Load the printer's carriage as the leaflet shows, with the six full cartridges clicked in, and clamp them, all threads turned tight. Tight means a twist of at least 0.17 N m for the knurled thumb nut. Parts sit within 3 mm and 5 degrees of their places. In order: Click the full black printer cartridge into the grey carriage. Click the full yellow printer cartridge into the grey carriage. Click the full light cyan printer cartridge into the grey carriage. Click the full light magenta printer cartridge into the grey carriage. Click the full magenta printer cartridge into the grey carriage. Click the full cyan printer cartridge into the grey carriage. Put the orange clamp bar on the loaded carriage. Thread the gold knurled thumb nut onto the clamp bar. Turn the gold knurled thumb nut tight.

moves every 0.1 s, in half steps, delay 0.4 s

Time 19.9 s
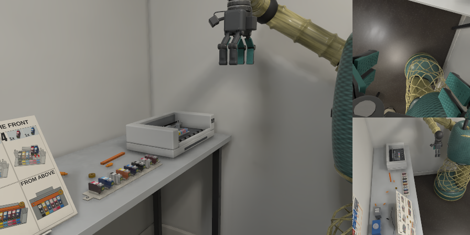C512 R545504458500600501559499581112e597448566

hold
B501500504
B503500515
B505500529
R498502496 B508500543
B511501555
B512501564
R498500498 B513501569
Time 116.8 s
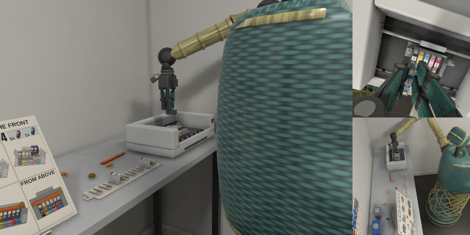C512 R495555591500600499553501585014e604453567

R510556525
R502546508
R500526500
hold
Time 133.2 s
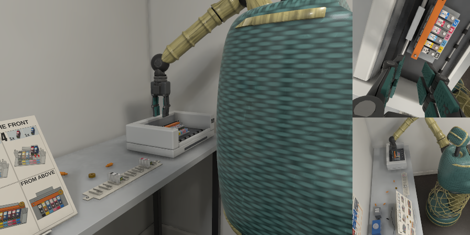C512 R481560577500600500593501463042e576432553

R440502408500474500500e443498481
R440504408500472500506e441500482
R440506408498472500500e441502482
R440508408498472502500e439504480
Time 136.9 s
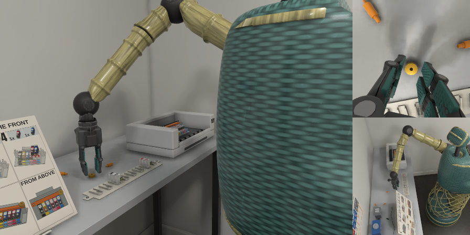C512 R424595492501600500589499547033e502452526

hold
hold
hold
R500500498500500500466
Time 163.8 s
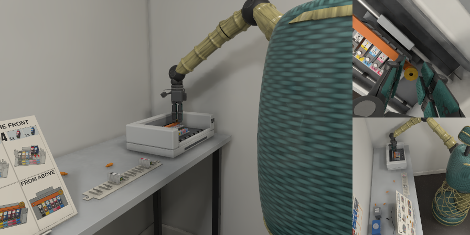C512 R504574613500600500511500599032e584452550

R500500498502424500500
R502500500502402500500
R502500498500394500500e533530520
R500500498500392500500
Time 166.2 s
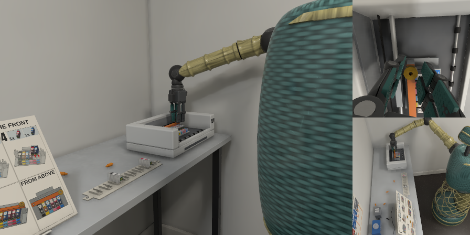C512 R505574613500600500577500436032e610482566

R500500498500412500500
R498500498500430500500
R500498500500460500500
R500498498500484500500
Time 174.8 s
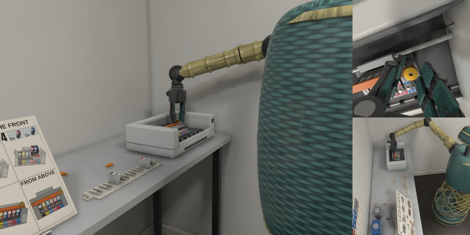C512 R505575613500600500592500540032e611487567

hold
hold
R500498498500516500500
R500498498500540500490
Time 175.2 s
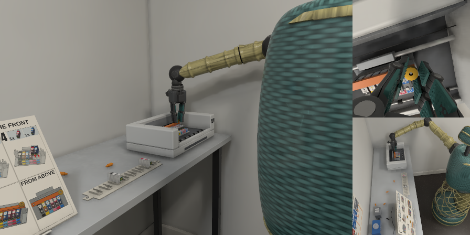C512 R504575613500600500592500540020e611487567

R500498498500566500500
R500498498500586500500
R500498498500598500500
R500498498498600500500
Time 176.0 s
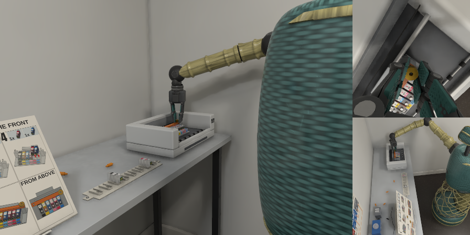C512 R504575613500600500591500460020e610484566

R500498500500606500500
R500498500498606500500
R500498500498606500500
R500498500500606500500
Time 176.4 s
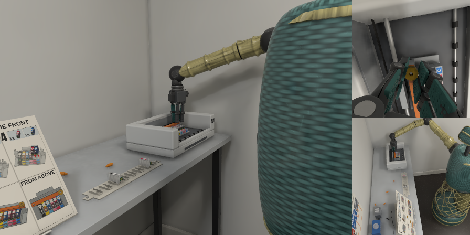C512 R505575613500600500535500406020e608479565

R500498500500608500500
R500498500500608500500
R500498500498606500500
R500498500498606500500e479470487
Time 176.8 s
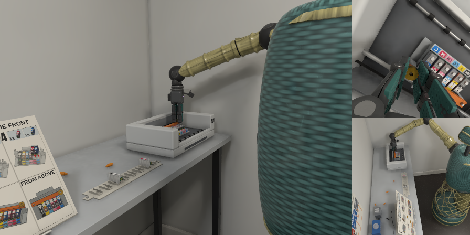C512 R505575613500600500458500409019e606475564

R500498500500606500500
R500498498500606498500
R500498500500606498500
R500498500498606498500
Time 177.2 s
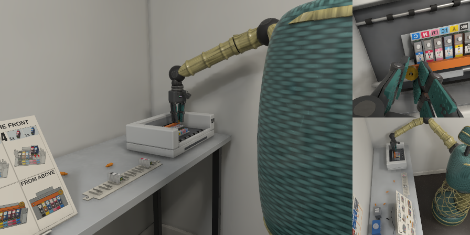C512 R505575613500600499405500467019e603470561

R500498498498606498500
R500498498500608498500
R500498498500608498500
R500498498498606498500e460466476
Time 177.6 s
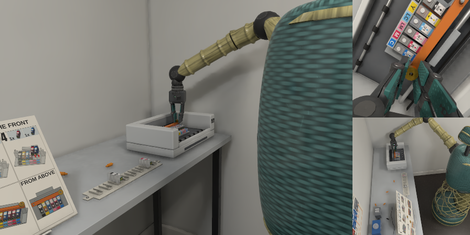C512 R505575613499600500410500545019e598464559

R500498498498598498500
R500498498500578498500
R500498498500552498500
R500498498500524500500
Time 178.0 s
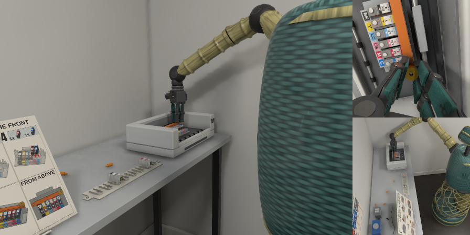C512 R505575613499600500470500595019e591457554

hold
hold
R500498498500500500512
hold
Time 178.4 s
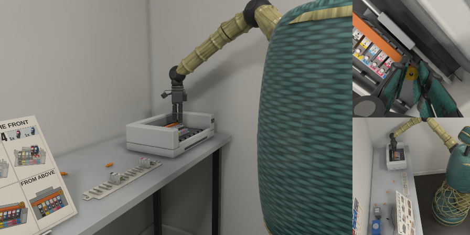C512 R505575613499600500511500599019e586453551

hold
hold
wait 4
R500498500
R500498500500486500500
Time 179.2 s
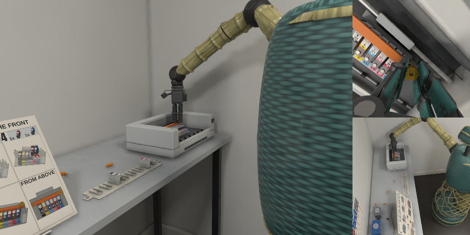C512 R505575613499600500511500599030e586453551

R500500500500466500500
R500500500500436500500
R500500498500408500500
R500500498502396500500
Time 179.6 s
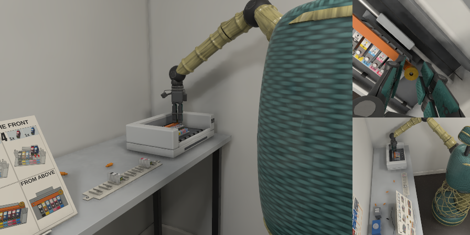C512 R505575613499600500507500600031e587453552

R500498498502392500500
R498498498502392500500e527528516
R500498500500392500500
R500500498500392500500
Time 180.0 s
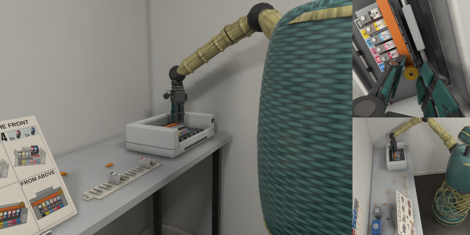C512 R505575613500600500448500586031e593459556

R502500498500394500500
R500498500500392500500
R498498498502392500500
R500500498502392500500
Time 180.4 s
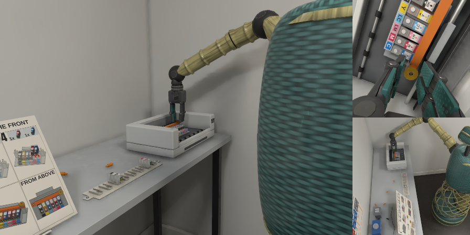C512 R505575613500600500402500521031e599466560

R500500498500392500500
R502500500500394500500
R500498500500392502500
R500498498500394500500e510516505
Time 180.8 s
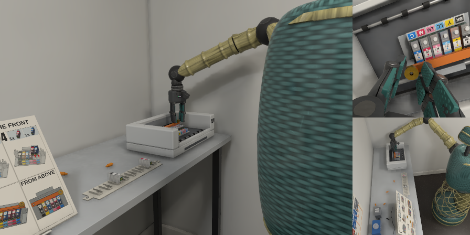C512 R504575613501600500418501443031e604472562

R500498498502396500500
R498498498502398500500
R500500498500398500500
R500500498500398500500
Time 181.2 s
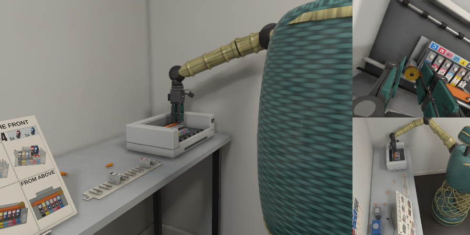C512 R505575613500600500484500401031e607477564

R500498500500398500500
R498498498500396500500
R500500498500396500500
R500500498502398500500
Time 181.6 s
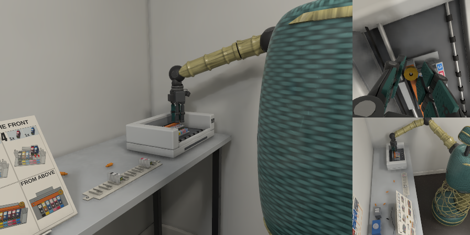C512 R505575613500600500557500418031e609481565

R500498500502398500500
R500498498500406500500
R500498498500422500500
R500500498500446500500
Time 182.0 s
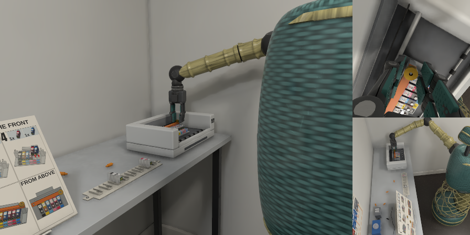C512 R505575613500600500598500481031e611485566

R500498498500474500500
hold
hold
R500500498500502500482
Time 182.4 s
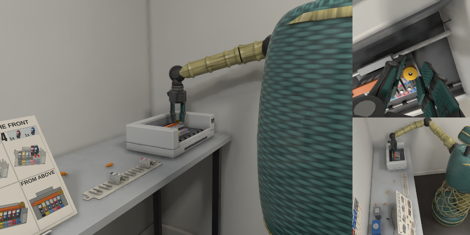C512 R505575613500600500593500538031e612487567

hold
hold
hold
R500498500500510500500
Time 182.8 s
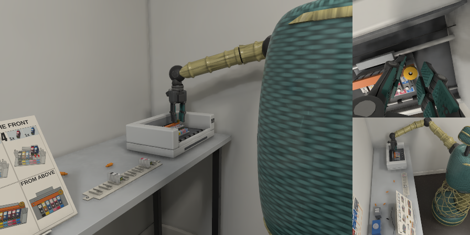C512 R505575613500600500592500540028e612487567

R500498500500534500500
R500498500500560500490
R500498500500584500500
R500498500500598500500
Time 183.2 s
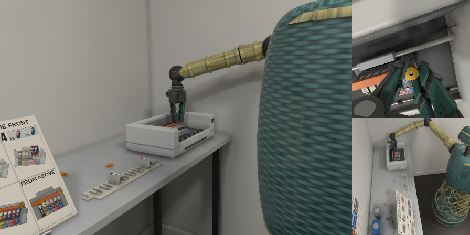C512 R504575613500600500593500537020e611487567

R500498500500602500500
R500498500500604500500
R500498500500606500500
R500498500500606500500
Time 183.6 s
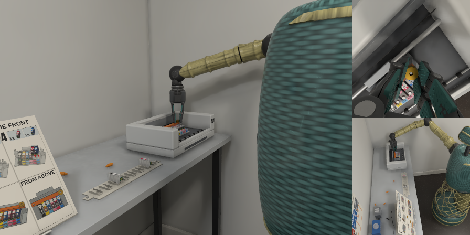C512 R504575613500600500598500482020e611485567

R500498500498608500500
R500498500498608500500e486476493
R500498500500608498500
R500498500500608498500
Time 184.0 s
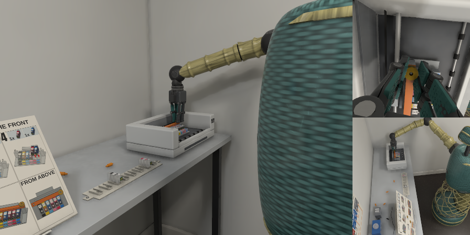C512 R504575613500600501557501418020e610482566

R500498500500608500500
R500498500500608500500
R500498500500606500500
R500498500500606500500
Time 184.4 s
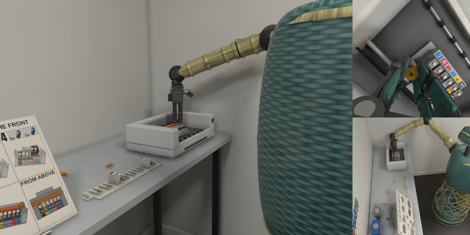C512 R504575613500600500481500402020e607477564

R500498500498606500500
R500498500498606500500
R500498500500606500500
R500498500500608500500e475464484
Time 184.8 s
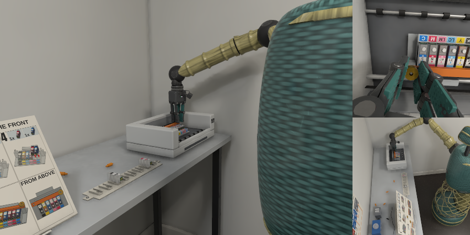C512 R505575613500600500416500446020e604472562

R500498500500608498500
R500498498500606498500
R500498498500606498500
R500500500500486500500
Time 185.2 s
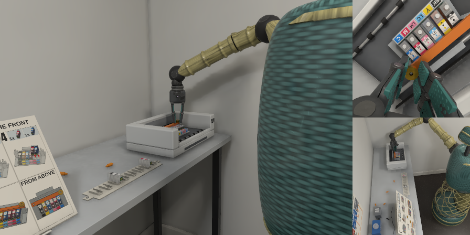C512 R505575613499600499403500522020e600467560

hold
hold
hold
hold
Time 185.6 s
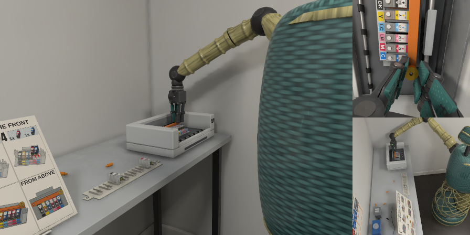C512 R505575613500600500425500566020e596462558

R500500500500522500500
R500500500500546500500
R500500500500556500500
R500498500500554498500
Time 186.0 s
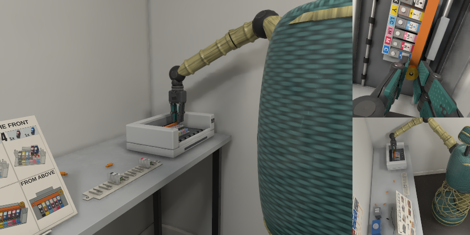C512 R505575613499600499416500554020e598464559

R500498500500536498500
hold
hold
R500498500500504500513
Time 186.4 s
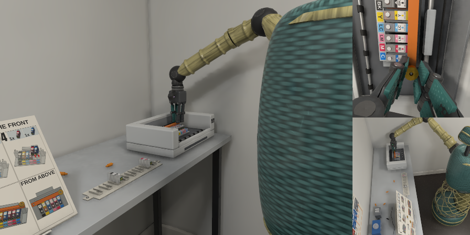C512 R505575613499600499439500579021e595461557

hold
hold
hold
R500496496502500500500
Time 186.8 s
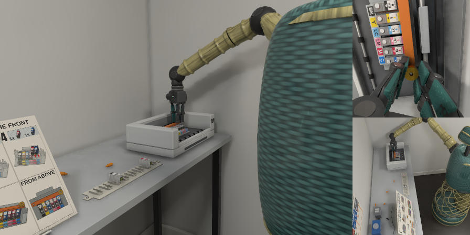C512 R505575613500600499443501582021e594461557

hold
hold
hold
hold
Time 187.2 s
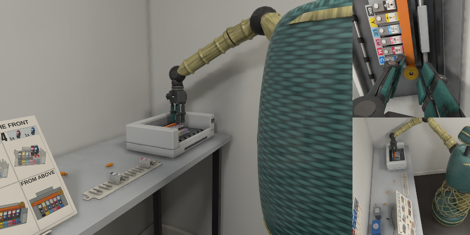C512 R505575613500600499444500583034e595461557

R500482498
R500462498
R502440496e511470485
R503428490500500500518
R506420474
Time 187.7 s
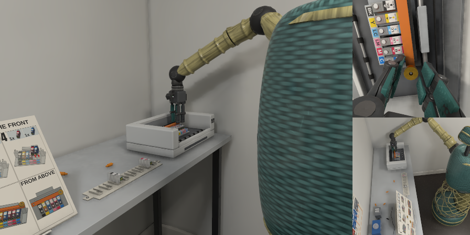C512 R505575613500600500444500583034e595460556

R511424459500500500532
R515432453
R515444453498500498510
R512460461
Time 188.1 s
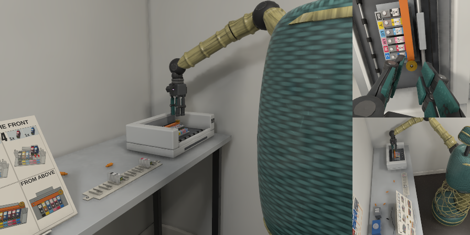C512 R505562612499600500444500583044e599452553

R506472472
R503486486
hold
hold
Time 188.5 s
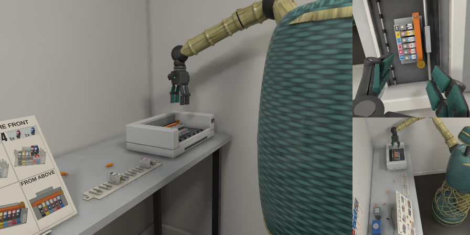C512 R508548602499600500444500583075e606444548

hold
R500498498
hold
hold
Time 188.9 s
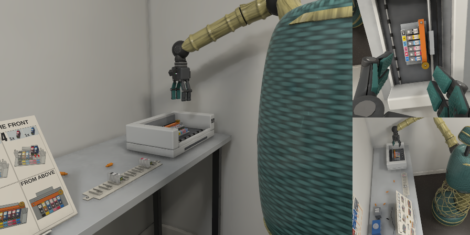C512 R509546600500600499444500583075e607443547

hold
hold
hold
hold
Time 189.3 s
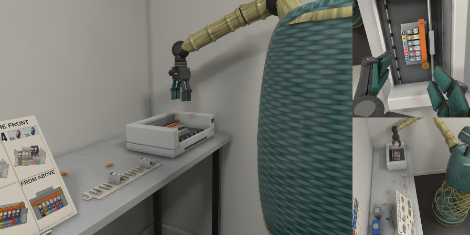C512 R509545600500600499444500583075e607443547

hold
hold
hold
hold
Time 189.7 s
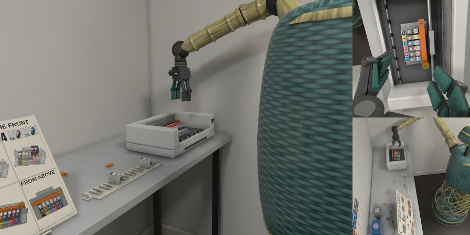C512 R509545600500600499444501583075e607443547

hold
hold
hold
hold
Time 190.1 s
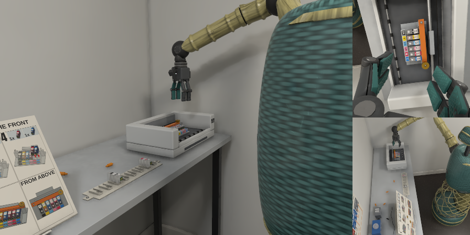C512 R509546600500600499444501583075e607443547

done
